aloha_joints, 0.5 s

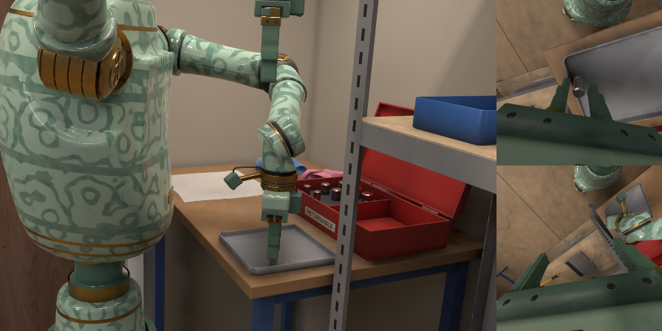R joints -5 134 38 122 -73 100 -162, 327 -250 389, 0 0 -100, 0 100 0, 110. L joints 89 -6 -108 88 -121 86 -115, 359 -90 46, -1 0 -100, 10 100 0, 31. Torso joints 370. Base. Camera 311 -1039 449, -1 97 -25, 100 2 5
[1.550, -0.098, -1.892, 1.540, -2.113, 1.501, -2.002, 0.28, -0.094, 2.343, 0.659, 2.130, -1.278, 1.739, -2.832, 1.00, 0.370, 0.000, 0.000, 0.000]

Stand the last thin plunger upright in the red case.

[1.560, -0.097, -1.887, 1.545, -2.106, 1.508, -2.004, 0.00, -0.094, 2.343, 0.659, 2.130, -1.278, 1.739, -2.831, 1.00, 0.370, 0.000, 0.000, 0.000]
